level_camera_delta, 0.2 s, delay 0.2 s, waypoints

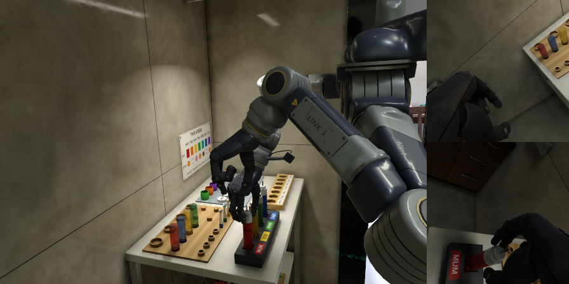R 73 410 804, 0 100 1, -75 1 -66, 35, tips 15 21 124, 24 72 125, 6 71 125, -10 40 64, -21 40 58. L 27 242 595, 0 100 0, 93 0 -37, 14, tips 15 -27 124, 15 -67 126, 6 -44 74, -10 -40 66, -21 -39 60. Base. Camera 545, -1 23 97, 100 6 0

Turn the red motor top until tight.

R497499499499453500501t500499500i501500500m500500500r500500500l500500501 L500500499t500501500i500500500m500500500r500500500l500500500 B500500500
